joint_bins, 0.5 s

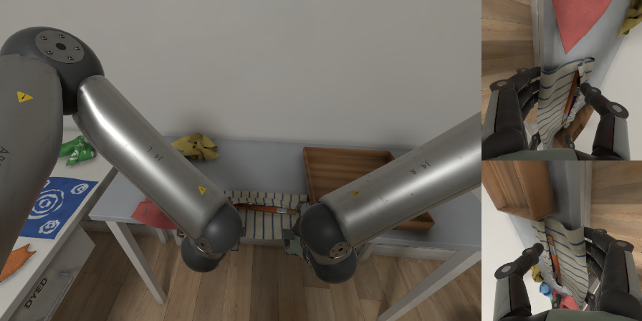R joints 109 18 -128 135 -71 -52 30, 503 -109 22, 72 5 -69, -70 7 -72, 60, tips 0 -39 145, 23 38 147, 0 38 147, -23 38 147. L joints 112 7 -130 132 -68 -48 35, 503 70 19, 72 -7 -69, 70 5 72, 59, tips 0 39 145, 23 -38 147, 0 -38 147, -23 -38 147. Torso joints 616. Base. Camera 139 7 551, 75 7 -65, 9 -100 0

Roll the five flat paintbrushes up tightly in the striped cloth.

133 128 131 133 123 133 134 122 128 128 128 128 128 128 128 128 128 128 128 128 132 128 131 132 125 132 132 122 128 128 128 128 128 128 128 128 128 128 128 128 128 128 128 128
